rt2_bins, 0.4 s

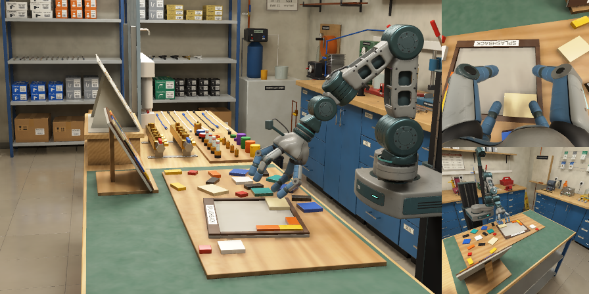R 525 105 94, 59 -2 -80, -65 -60 -47, 95, tips 0 -57 157, 57 0 158, 0 56 158, -57 0 157. Base. Camera 1061 1698 563, -24 -95 -22, -97 24 1

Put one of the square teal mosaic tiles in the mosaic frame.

0 124 58 126 119 119 135 105 128 128 128 128 128 128 128 128 128 128 128 128 128 128 128
